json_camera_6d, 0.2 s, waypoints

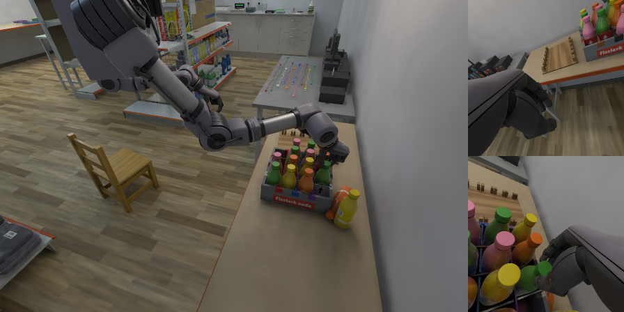R 345 28 837, 2 77 64, 86 -34 39, 24, tips 16 26 125, 22 65 126, 5 65 125, -12 43 56, -28 40 50. L -101 -225 1142, 9 84 54, -98 16 -8, 20, tips 15 -29 124, 22 -64 125, 5 -65 125, -11 -41 66, -27 -38 60. Base. Camera 1496, -2 -78 -62
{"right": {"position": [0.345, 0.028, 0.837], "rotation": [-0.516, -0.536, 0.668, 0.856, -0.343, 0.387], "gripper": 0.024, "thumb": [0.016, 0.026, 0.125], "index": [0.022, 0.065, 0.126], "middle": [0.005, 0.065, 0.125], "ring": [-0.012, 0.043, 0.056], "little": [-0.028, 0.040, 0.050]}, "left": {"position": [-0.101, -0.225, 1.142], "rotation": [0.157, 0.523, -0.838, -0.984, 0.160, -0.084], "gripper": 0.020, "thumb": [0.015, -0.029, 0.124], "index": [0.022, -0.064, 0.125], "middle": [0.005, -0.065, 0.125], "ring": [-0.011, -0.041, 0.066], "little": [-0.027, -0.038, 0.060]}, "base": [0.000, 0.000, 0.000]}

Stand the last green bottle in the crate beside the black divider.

{"right": {"position": [0.345, 0.027, 0.836], "rotation": [-0.516, -0.536, 0.668, 0.856, -0.343, 0.387], "gripper": 0.025, "thumb": [0.016, 0.026, 0.124], "index": [0.022, 0.066, 0.126], "middle": [0.005, 0.067, 0.125], "ring": [-0.012, 0.043, 0.055], "little": [-0.028, 0.040, 0.050]}, "left": {"position": [-0.101, -0.225, 1.142], "rotation": [0.157, 0.523, -0.838, -0.984, 0.160, -0.084], "gripper": 0.021, "thumb": [0.015, -0.029, 0.124], "index": [0.022, -0.065, 0.125], "middle": [0.005, -0.065, 0.125], "ring": [-0.011, -0.041, 0.066], "little": [-0.027, -0.038, 0.060]}, "base": [0.000, 0.000, 0.000]}
